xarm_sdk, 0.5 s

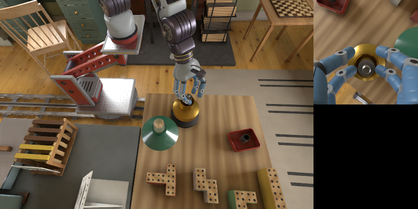R 640 -470 190, 25 -32 -92, -79 -61 0, 33, tips 18 -24 147, 18 24 147, -18 24 146, -18 -24 147. Base. Camera 567 -815 702, -9 51 -86, 100 7 -6
arm.set_servo_cartesian([640.4, -470.4, 190.4, 180.0, -23.6, -52.1])
arm.set_gripper_position(220)
arm.move_thumb(18.0, -24.4, 146.9)
arm.move_index(18.4, 24.2, 146.8)
arm.move_middle(-18.4, 24.2, 146.3)
arm.move_ring(-18.4, -24.5, 146.6)
base.move(0.0, 0.0, 0.0)

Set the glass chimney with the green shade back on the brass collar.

arm.set_servo_cartesian([598.7, -509.3, 225.2, 179.9, -23.1, -57.2])
arm.set_gripper_position(405)
arm.move_thumb(18.1, -38.1, 146.9)
arm.move_index(18.4, 37.8, 146.9)
arm.move_middle(-18.4, 37.8, 146.4)
arm.move_ring(-18.4, -38.1, 146.7)
